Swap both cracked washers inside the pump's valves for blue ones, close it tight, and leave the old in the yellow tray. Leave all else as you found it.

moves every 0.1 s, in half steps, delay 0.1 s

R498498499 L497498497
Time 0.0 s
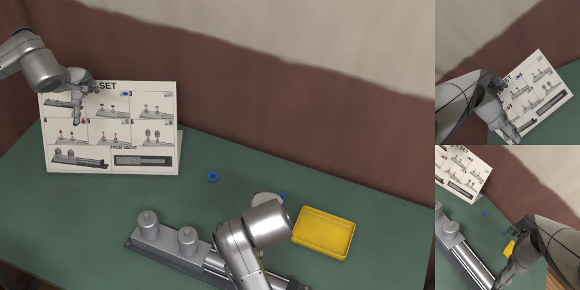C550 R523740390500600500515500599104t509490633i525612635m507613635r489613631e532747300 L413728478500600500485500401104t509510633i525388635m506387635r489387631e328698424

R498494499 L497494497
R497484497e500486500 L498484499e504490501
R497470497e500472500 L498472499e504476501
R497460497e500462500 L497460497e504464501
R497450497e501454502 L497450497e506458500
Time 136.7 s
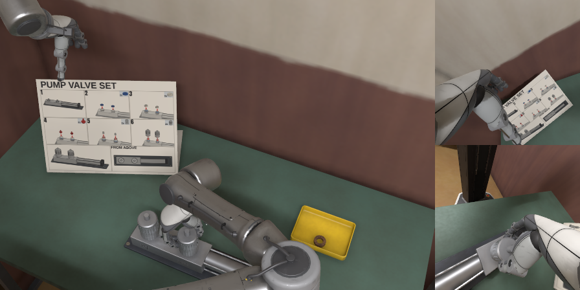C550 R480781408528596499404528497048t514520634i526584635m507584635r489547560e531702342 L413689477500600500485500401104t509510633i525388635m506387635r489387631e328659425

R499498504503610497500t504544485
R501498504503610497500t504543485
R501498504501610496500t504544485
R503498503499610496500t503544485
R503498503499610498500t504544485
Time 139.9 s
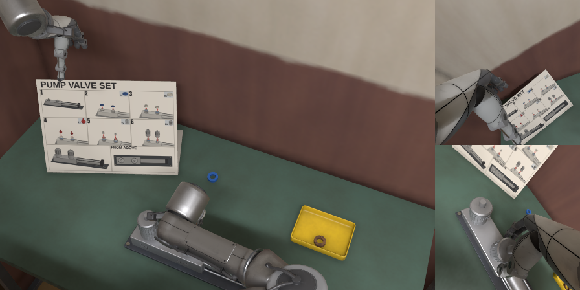C550 R480781408504595470489530595062t512512633i526589636m507591635r489545564e533702330 L413689478500600500485500401104t509510633i525388635m506387635r489387631e329660424

R494498495501390502500t500502500m500498500r500500504
R494498495501390502500r500500503
R494498493500390500500i500499500
R494496493498390501500
R496496493498390501500e490512551
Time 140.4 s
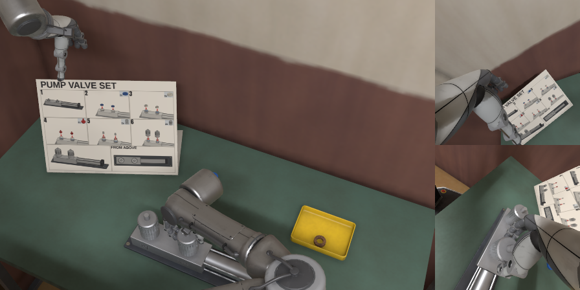C550 R480781408527596489412530538059t513513634i526588636m507588636r489543571e532700335 L413689478500600500485500401104t509510633i525388635m506387635r489387631e329660424

R496498493498390501500
R498498492498390499500
R500498494498390499500
R502498493498390499500
R500498494499390498500
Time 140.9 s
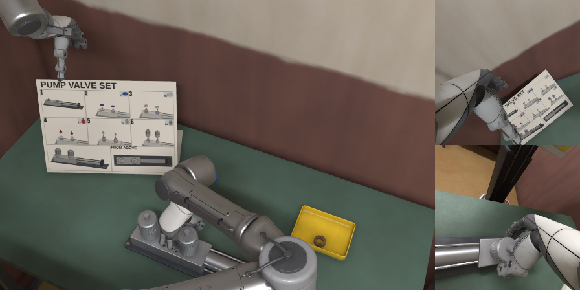C550 R480781408523596518424529443058t513513634i526588636m507588636r489543571e530704346 L413689478500600500485500401104t509510633i525388635m506387635r489387631e329660424

R501500496499390498500e488512537
R503500497499390498500
R503498497499390498500
R503498497499390496500
R502498499499390496500
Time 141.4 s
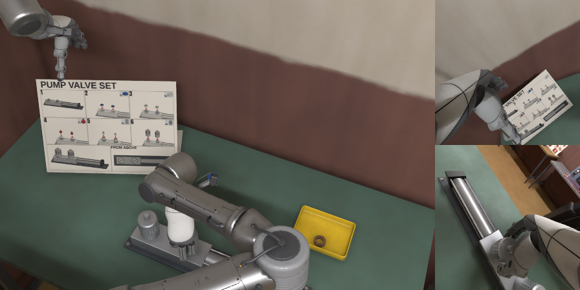C550 R480781408495595530511530405058t513513634i526588636m507588636r489543571e528706352 L413689478500600500485500401104t509510633i525388635m506387635r489387631e329660424

R500498500499408498500
R499498498499450498500
R497498497501486498500
hold
hold
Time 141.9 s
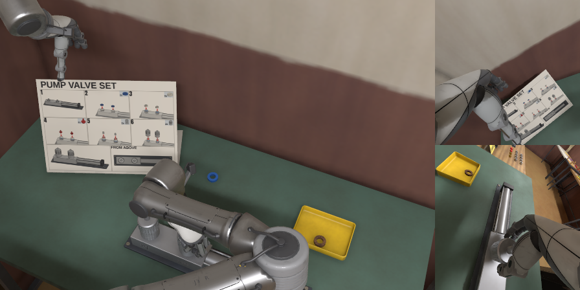C550 R480781408479596521566529431058t513513634i526588636m507588636r489543571e528707352 L413689478500600500485500401104t509510633i525388635m506387635r489387631e329660424

Rt500503500i500497500m500497500
Rt501505500i500495500m500495500
Ri500495500m500495500
Rt500500501i500495500m500495500
Rt501513499i499494499m500494498r500500499
Rt502530494i498486498m500486496r500500497
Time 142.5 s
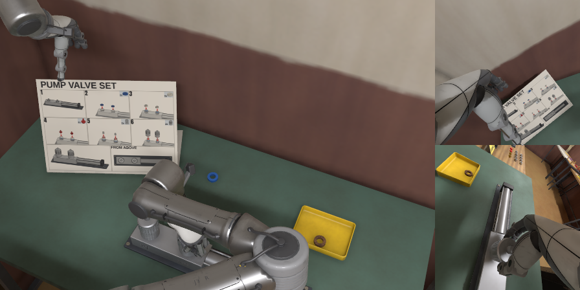C550 R480781408480596521566529431052t513515634i526584636m507584636r489543571e528707352 L413689478500600500485500401104t509510633i525388635m506387635r489387631e329660424

Rt505545485i498479495m499479493
Rt504544485i498478495r500500497
R499498498500508500500t505545484i498475494m499477492r500500497
R499498498501530502500t504544484m500476492r500500497e500496506
R497498497502556501500t504544484r500500497
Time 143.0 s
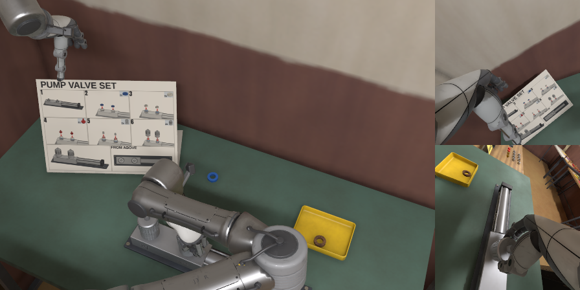C550 R480781408482596521563528427047t513519634i526583635m506583635r489543566e528708353 L413689478500600500485500401104t509510633i525388635m506387635r489387631e328660424

R497498497502580501500t504544484r500501497
R495498497502596501500t504544484r500501497
R496498499502602501500t504544484r500501497
R496498499502604501500t504544484r500501498
R496498499502604501500t504544484e506490479
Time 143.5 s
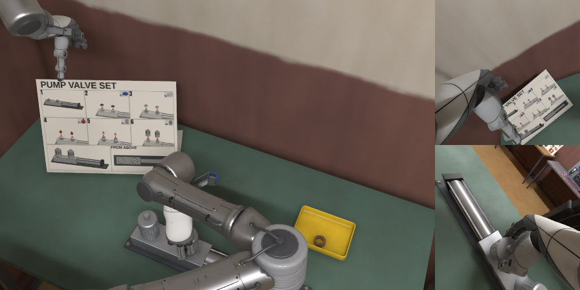C550 R480781408504596528490528405047t514520634i527583635m507584635r489545562e528707353 L413689478500600500485500401104t509510633i525388635m506387635r489387631e329660424

R496498499502604501500t504544484r500502499
R496498501504604501500t504544484
R496498501504604501500t504544484
R496498501504602499500t504544484
R499498502504602499500t504544484e507482467
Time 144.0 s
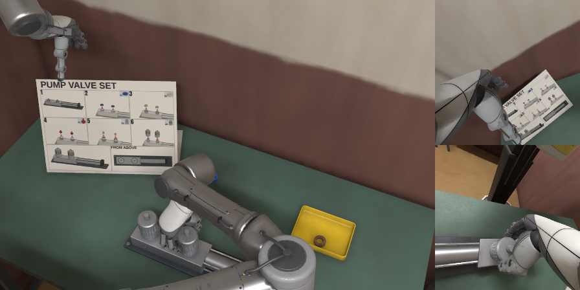C550 R480781408526596512415528456047t513520634i527583635m507584635r489547560e530704346 L413689478500600500485500401104t509510633i525388635m506387635r489387631e328660424

R499498502504602499500t504544484
R499498502501604498500t504544484
R501498502501604498500t504544484
R501498502503602497500t505544484
R501498502501602498500t505544484
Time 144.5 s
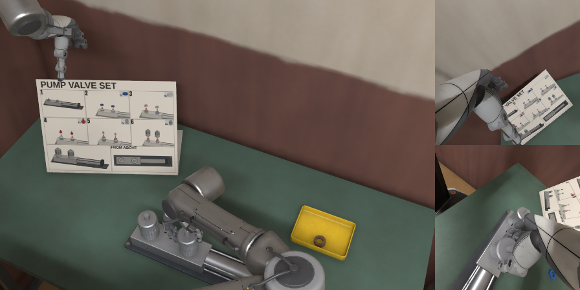C550 R480781408525596485416529546047t513519634i527583635m507584635r489547560e532700336 L413689478500600500485500401104t509510633i525388635m506387635r489387631e328660424

R501498502501590498500t505544484
R500498500501562498500t505544484
R498498501499540498500t505544484i496476494m499477493
R498498501499534496500t505544484
R498496501499532496500t505545484
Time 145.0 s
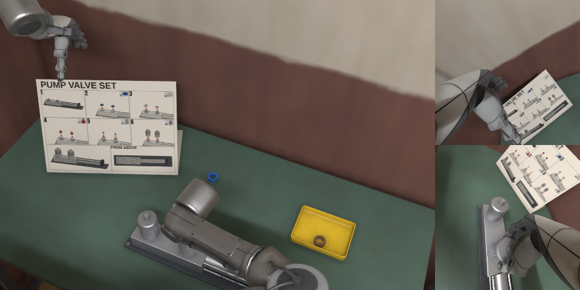C550 R480782408511596474460528587047t513519634i527582635m507583635r489547560e533700330 L413689478500600500485500401104t509510633i525388635m506387635r489387631e328660424

R500496500498532499500t505545484
R500496500498532499500t505545484
R500496500497532497500t505545484
R498496501498534499500t505545484
R499496498498534499500t505545484
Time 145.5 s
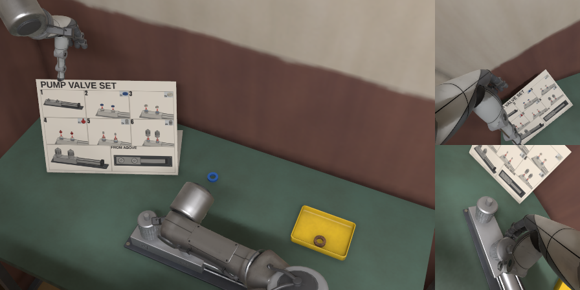C550 R480782408503596472488528595048t513519634i527582635m508583635r489547560e533701329 L413689478500600500485500401104t509510633i525388635m506387635r489387631e328660424

R500496500497530497500t505546484e498504515
Rt505545484
R502496499t505546484
R502496499498504499500t506546484i496479495
Rt506546484
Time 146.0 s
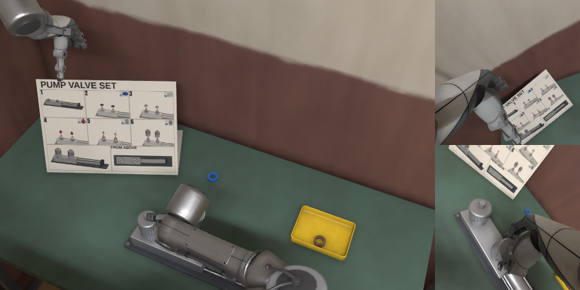C550 R479782408498596472501528596047t513519634i527581635m508584635r489547560e533702330 L413689478500600500485500401104t509510633i525388635m506387635r489387631e329660424

Rt506545484
R498498499500500500500t506545484
Rt506545484
Rt506546484
Rt506545484
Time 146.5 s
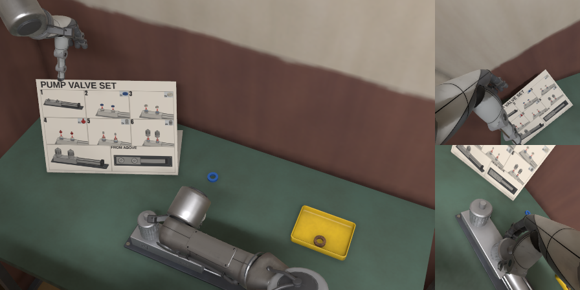C550 R479782408498596474500526597047t513519634i527580635m508583635r489547560e533701329 L413689478500600500485500401104t509510633i525388635m506387635r489387631e329660424

R498498499500500500500t506545484
Rt506545484
Rt506545484
Rt506545484
Rt505537489i497483496m499481495
R500496500495506497500t502515498i499493499m499493499
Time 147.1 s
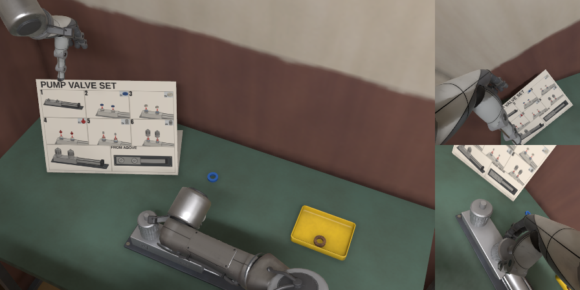C550 R479782408497597475499525597046t513519634i527580635m508583635r489547560e533701328 L413689478500600500485500401104t509510633i525388635m506387635r489387631e329660424

R502496499492510494500t500499500i500501500m500500501
R502496499m500501500
R502496499i499501500
R501498498498500499500t500501500m500500499
R499496498t500500499i500502500m500502500
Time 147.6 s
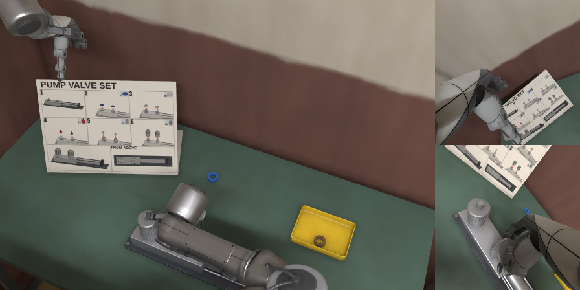C550 R480781409498596471503529596052t513516634i527583636m508585636r489547560e533702330 L413689478500600500485500401104t509510633i525388635m506387635r489387631e329660424

R498488499t499495500i499505500m500506500r500499503
R498476499t499492500i499509500m499509500r500498506
R497458497t499491500i499511500m499510500r500497507
R497440497500502500500t499493500i499509500m499509500r500498507
R494432500500508500500m500505500
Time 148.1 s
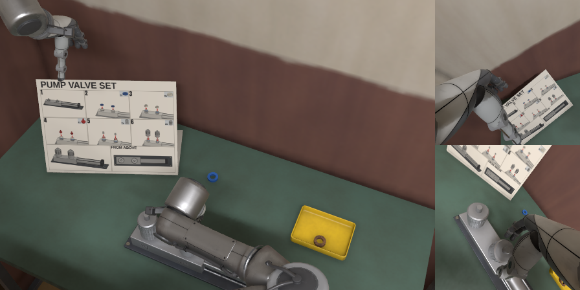C550 R480775408499596471504529596072t511507634i526594636m507596636r489544567e533699329 L413689478500600500485500401104t509510633i525388635m506387635r489387631e329660424

R487432504500514500500i500501500m500501500r500500503
R470450511500522500500m500499500
R452472520498530501500m500498500r500500501
R432490531498540499500
R417500535499548498500t500501500
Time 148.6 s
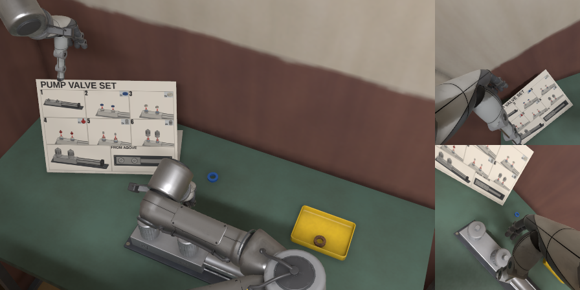C550 R472762412492596472523529593077t511504634i526597636m507598636r489544571e532696335 L413689478500600500485500401104t509510633i525388635m506387635r489387631e329660424

R418504533500544500500e469554615
R431504527500534500500e464536598
R449502517499522498500
R465500510499512498500
R483498505500506500500
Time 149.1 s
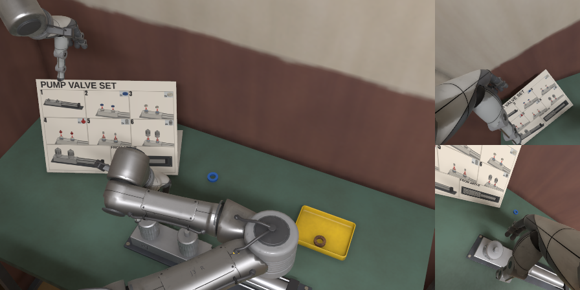C550 R454763420484596475552529580076t511505634i526597636m507597636r489544571e525708362 L413689478500600500485500401104t509510633i525388635m506387635r489387631e329660424

R494498500
hold
hold
hold
R496508499t500503500i500498500m500497500
R496518499t501505500i500496500m500495500
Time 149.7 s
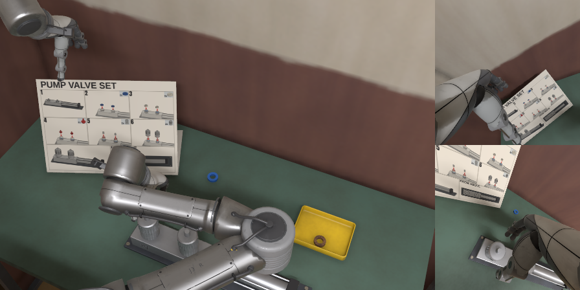C550 R453763421484596475553530579076t511505634i526597636m507597636r489544571e523709364 L413689478500600500485500401104t509510633i525388635m506387635r489387631e329660424

R497528497m500495500
R497536497t501504500i500496500m500496500
R498542499t500504500i499499500
R498546499t501514499i499494500m500493499r500500498
R497542497t500501500i500501500m500499500r500500501
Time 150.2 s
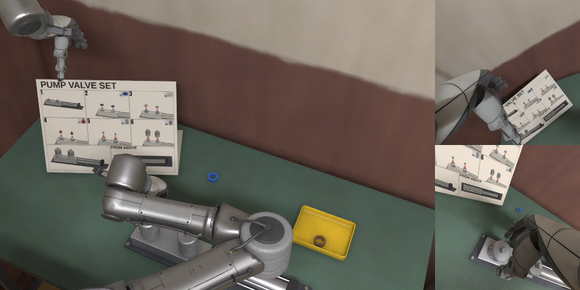C550 R452772421484595475553530579064t512511634i526592636m507591636r489544571e523715365 L413689478500600500485500401104t509510633i525388635m506387635r489387631e329660424

R499536496t499497500i500500499m500501500r500500501
R499528498
R498518499
R498506499m500501500
Rt500499500i500500501
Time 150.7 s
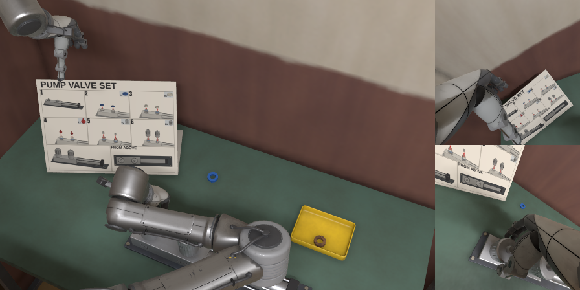C550 R453781421484595475553530579063t512512634i525591635m507590635r489544572e522721364 L413689478500600500485500401104t509510633i525388635m506387635r489387631e329660424

R498498499
hold
Rt500502500i500498500m500498500
Rt501505500i500496500m500495500
Rm500495500
Rt501505500i500495500m500495500
Rt501504500i500495500m500495500
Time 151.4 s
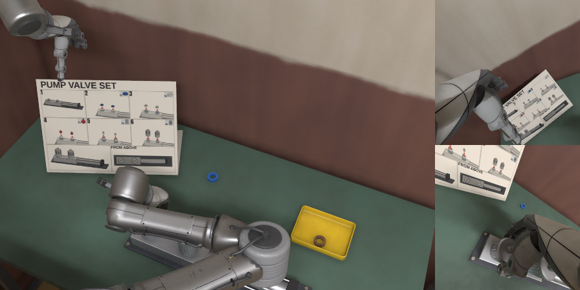C550 R452782421484596475553530579056t513515634i525588636m507587635r489544572e522722364 L413689478500600500485500401104t509510633i525388635m506387635r489387631e329660424

Rt500499500i500495500m500499500
Rt499500500i500499500
Rt501517498i500492499m500492498r500500498
R497498497t503535492i499484497m499483495r500500497
Rt505545485i498478495m499478493r500500497
R498498499500498500500t504543486m499478493r500500497
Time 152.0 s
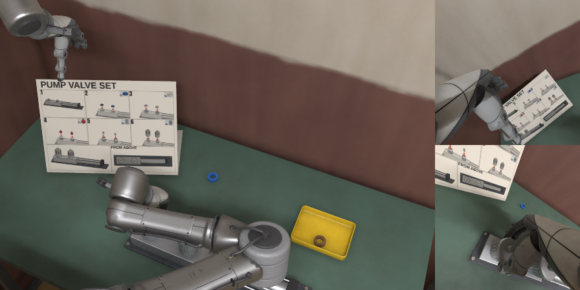C550 R452782421484596476553529579049t513519634i526583636m507584635r489544569e522722364 L413689478500600500485500401104t509510633i525388635m506387635r489387631e329660424

R498498499500490500500t505544484i497476494m499476492r500500497
R498498499500480500500t504544484r500500497
R498498501498460501500t504543484r500500497
R496498501498440501500t504543484r500501497
R496498499499418502500t504544484r500501497e513470480
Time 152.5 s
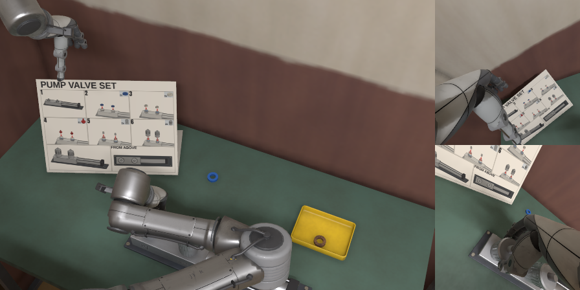C550 R452782421490596473535529589048t513519634i525583635m505584635r489544565e523721362 L413689478500600500485500401104t509510633i525388635m506387635r489387631e329660424

R496498499499400502500t504544485r500501497
R495498497498394501500t504544485
R495498497498392501500t504544485r500501498
R495498497498392501500t504544485m501476493
R495496497498394501500t504544485r499502499
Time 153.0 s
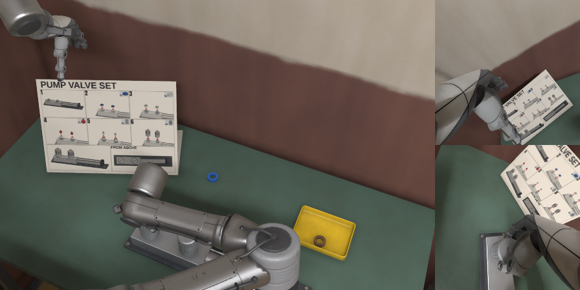C550 R452782421517596476447529580048t513519634i525583635m506583635r489545561e526713358 L413689478500600500485500401104t509510633i525388635m506387635r489387631e329660424

R495498497498394501500t503544485
R496498495498394499500t503544485
R496498495498394499500t503544485
R496498495498394499500t503544484
R498498494499394496500t503544484
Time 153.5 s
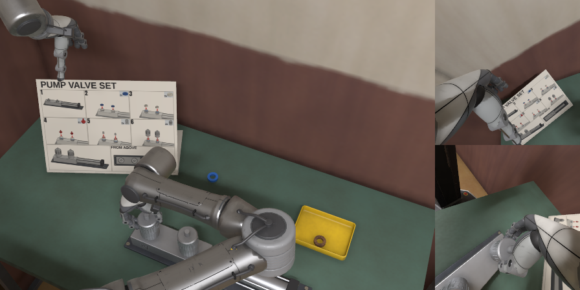C550 R452782420528596501404528498048t513519634i526582635m507584635r488547560e524708363 L413689478500600500485500401104t509510633i525388635m506387635r489387631e329660424

R499498496499392496500t503544484
R499498496499392496500t503544484e472498548
R499498496499394496500t503544484
R499498498501392496500t503544484
R501498498501392498500t503544484
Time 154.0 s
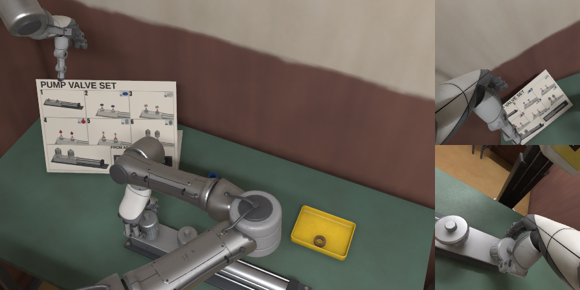C550 R452781420513596525451528418048t513519634i526583635m507584635r488547560e518708373 L413689478500600500485500401104t509510633i525388635m506387635r489387631e329660424

R501498498501394498500t503544484
R500498500503392497500t503544484e479498527
R500498500503392497500t503544484
R500498500504394499500t503544484m499476492
R501498502504394499500t503544484
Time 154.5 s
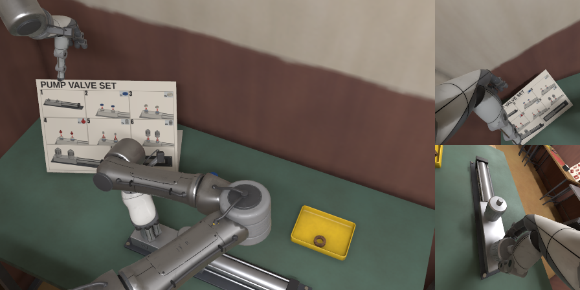C550 R453781421486596524545528415048t513519634i526583635m507584635r488547560e513708380 L413689478500600500485500401104t509510633i525388635m506387635r489387631e329660424

R498498501504400499500t503544484
R498498499504438501500t503544484
R497498497502478501500t503544484
Rt503544485
Rt503544484
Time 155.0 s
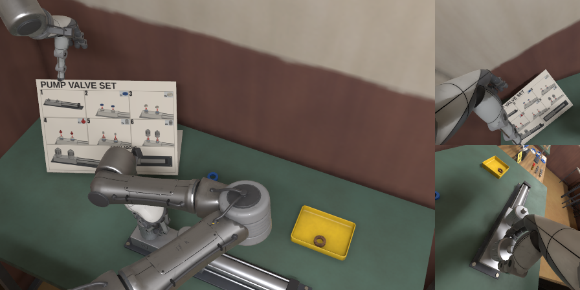C550 R453781421475596513584528454047t513519634i526583635m507584635r488547560e513709380 L413689478500600500485500401104t509510633i525388635m506387635r489387631e329660424

R497498497t502534491i498482497m500482495
Rt500512498i499494499m500494499
R497498497502502501500t500499500i500501500m500500501
R497498497502504501500m500501500
R495498497501510502500i500501500
R495498497501528502500t500501500m500501500
R495498497501550502500t500498500i499502500m500502500
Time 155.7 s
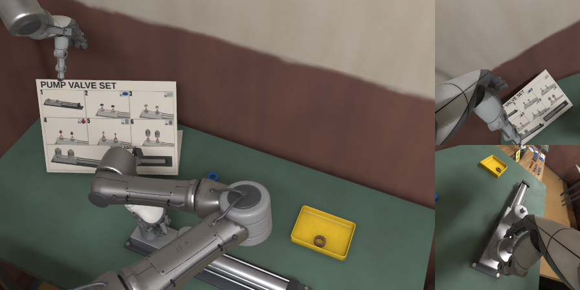C550 R453781421476596515582528450053t513516634i526585635m507586636r488547560e514709380 L413689478500600500485500401104t509510633i525388635m506387635r489387631e329660424

R494498495501576502500t499494500i499506500m500505500r500499503
R494498495500598500500t499495500i499506500m499505499r501497507e499496502
R494498495500608500500t500498500i500503500m500502500r501497507
R493498498500608500500t500501500i500499500m500499500r500498507
R493498498500608500500i500497500m500497500
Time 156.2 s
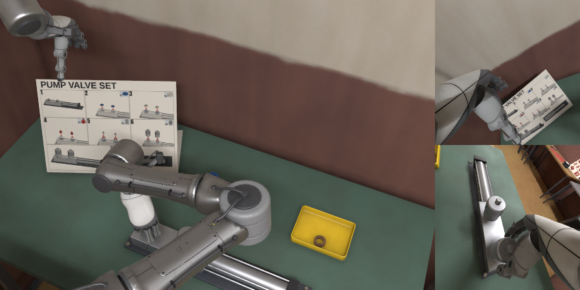C550 R452781420493596529524530408063t512512634i526591635m507592635r489544566e514708379 L413689478500600500485500401104t509510633i525388635m506387635r489387631e329660424

R494498500500608500500i500497500m500497500r500500503
R496498501501608502500t500501500
R494498502501610502500e522496468
R496498501501608502500
R497496503501608502500
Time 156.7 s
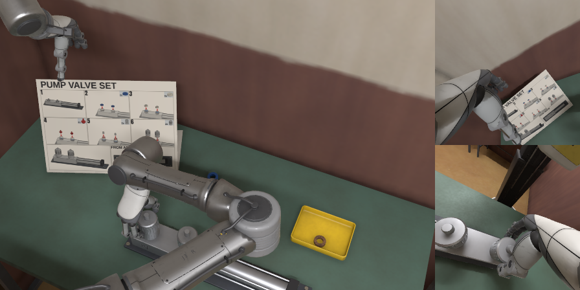C550 R452781421521596520432530432058t513513634i526588635m507588635r489544571e518709373 L413689478500600500485500401104t509510633i525388635m506387635r489387631e329660424

R497498503501608502500
R499498502502608501500
R499498502502608499500
R499498504502608499500e516506468
R501500504502608501500
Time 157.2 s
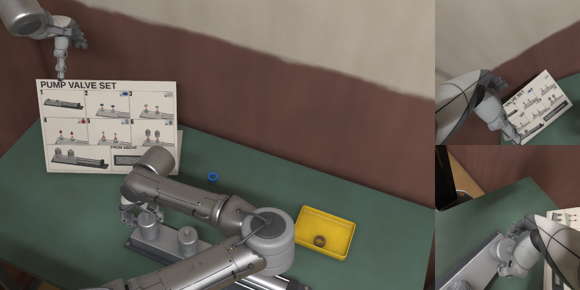C550 R452781421529595492408530524058t513514634i526588635m507588635r489544571e524709363 L413689478500600500485500401104t509510633i525388635m506387635r489387631e329660424

R502498501502608501500
R504498499502608499500
R502498499501608498500
R502498501501608498500
R504500501501608498500
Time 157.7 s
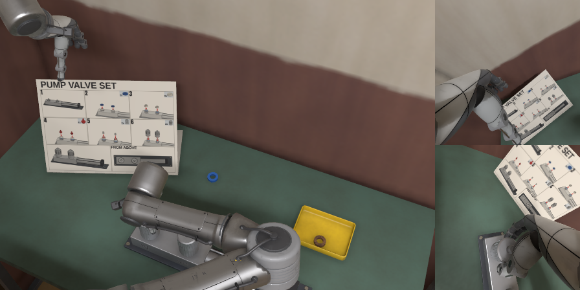C550 R452781421507595471474530592058t513514634i526588635m507588635r489544571e526714358 L413689478500600500485500401104t509510633i525388635m506387635r489387631e329660424

R503500497501608498500e482526530
R503498495501608498500
R503496497499610498500
R501498496499608496500
R500498494499608496500e470508548
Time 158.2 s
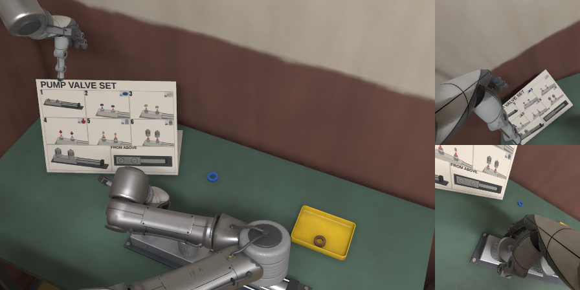C550 R452781421478595479566531569058t513514634i526588635m507588635r489544571e522721365 L413689478500600500485500401104t509510633i525388635m506387635r489387631e329660424

R500498494499600496500e474478547
R499496496499562496500
hold
R499498498
hold
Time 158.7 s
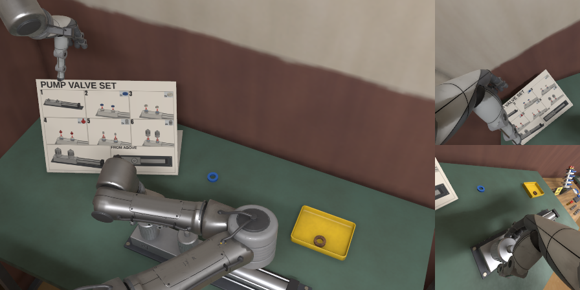C550 R452781421471596497595529510058t513514634i526588635m507588636r489544571e517721373 L413689478500600500485500401104t509510633i525388635m506387635r489387631e329660424

hold
hold
R498498499500500500500t500503500i500496500m500496500
Rt501505500i500495500m500495500
Ri500495500m500495500
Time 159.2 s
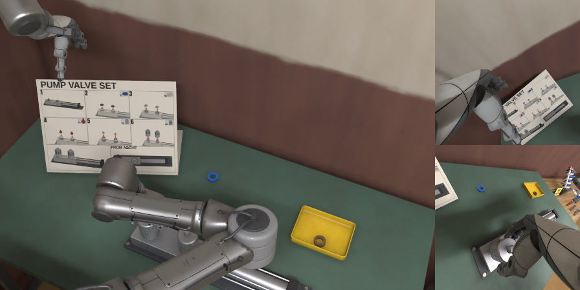C550 R453781421471596497595529510055t513515634i526586635m507586636r489544571e517721373 L413689478500600500485500401104t509510633i525388635m506387635r489387631e329660424

Rt500499500i500499500m500499500
Rt501516498i499492499m500492498r500500499
Rt503533492i498484497m499484495r500500497
Rt505545485i498478495m499478492
Rt504543486i498478495r500500497
R498496499500488500500t504544485i498476494m499476492r500500497e504490499
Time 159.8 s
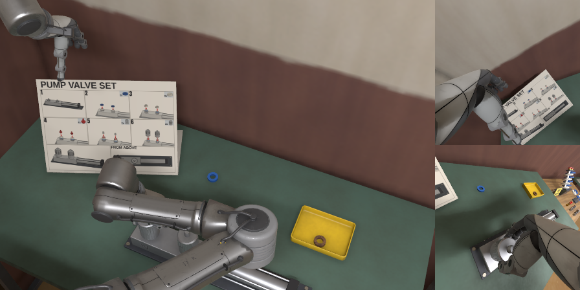C550 R453782421471596497595529510048t513519634i526583635m507584635r489544568e517721373 L413689478500600500485500401104t509510633i525388635m506387635r489387631e329660424

R498496501499466502500t504543485r500500497
R497496503499438502500t504543485r500500497
R497496503501412502500t504543485r500501497
R494496502501396502500t504543485r500501497
R494496502499390502500t504543485r500501497e527472459
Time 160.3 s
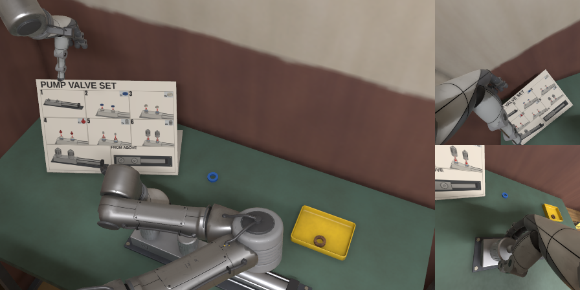C550 R452781421478596482576528559047t514520634i526583635m506584635r489544563e519718370 L413689478500600500485500401104t509510633i525388635m506387635r489387631e329660424

R494498502499390504500t504543485r500501498
R492496500499392504500t504543485
R492496500497392503500t504544485m501477493r500502499
R491498498497390503500t503543485
R493498498499390502500t503544485e505466494
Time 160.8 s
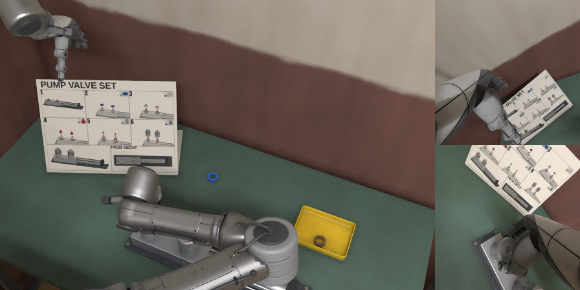C550 R452781421505596472486529595048t513519634i526583635m506583635r489546560e525712360 L413689478500600500485500401104t509510633i525388635m506387635r489387631e329660424

R493498496498392501500t503544485
R493498496496392501500t503544485
R494498493496392499500t503544485
R494496493498390499500t503544485i497477495
R496496493497390497500t503544485
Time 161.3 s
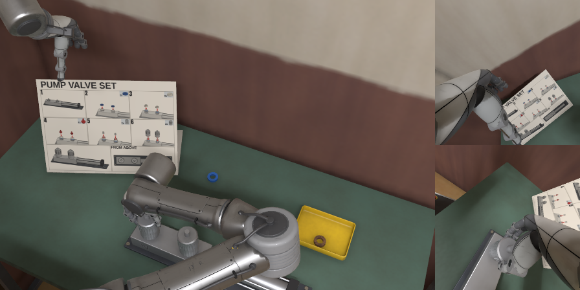C550 R452781421527596491411528536047t513519634i527583635m507583635r489547560e525704361 L413689478500600500485500401104t509510633i525388635m506387635r489387631e328660424

R496498493497392497500t503544485
R496498493497390497500t503544485
R498498494496390495500t503544485
R500498494498390494500t503544484e467502551
R500498494501390496500t503543484i497476494
